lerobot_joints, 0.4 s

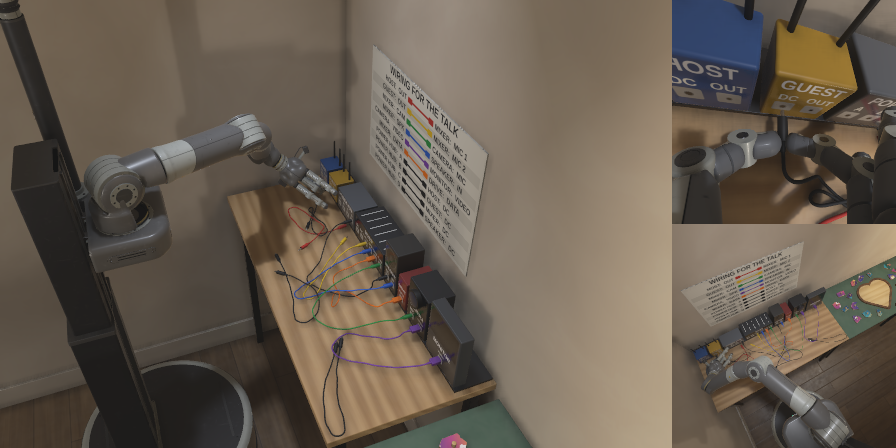R joints -17 88 45 70 80 -79 36, 723 371 43, 71 -22 -67, -3 -96 28, 3, tips 0 -15 160, 30 107 171, 0 12 162, -30 93 177. Torso joints 925. Base. Camera 155 -1349 1382, 26 72 -64, 94 -35 -1
{"j1.pos": -16.9, "j2.pos": 88.3, "j3.pos": 44.6, "j4.pos": 69.5, "j5.pos": 79.9, "j6.pos": -78.9, "j7.pos": 35.7, "grip.pos": 2, "thumb_x.pos": 0.0, "thumb_y.pos": -15.1, "thumb_z.pos": 159.8, "index_x.pos": 30.3, "index_y.pos": 106.9, "index_z.pos": 171.0, "middle_x.pos": 0.0, "middle_y.pos": 11.5, "middle_z.pos": 161.8, "ring_x.pos": -30.3, "ring_y.pos": 93.0, "ring_z.pos": 177.0, "t1.pos": 924.9, "forward.pos": 0.0, "left.pos": 0.0, "turn_left.pos": 0.0}

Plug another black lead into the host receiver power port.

{"j1.pos": -17.0, "j2.pos": 88.8, "j3.pos": 44.7, "j4.pos": 67.5, "j5.pos": 79.6, "j6.pos": -77.7, "j7.pos": 33.9, "grip.pos": 0, "thumb_x.pos": 0.0, "thumb_y.pos": -3.6, "thumb_z.pos": 152.8, "index_x.pos": 30.3, "index_y.pos": 107.3, "index_z.pos": 170.8, "middle_x.pos": 0.0, "middle_y.pos": -5.0, "middle_z.pos": 152.1, "ring_x.pos": -30.3, "ring_y.pos": 93.4, "ring_z.pos": 176.5, "t1.pos": 925.0, "forward.pos": 0.2, "left.pos": 0.0, "turn_left.pos": 0.0}
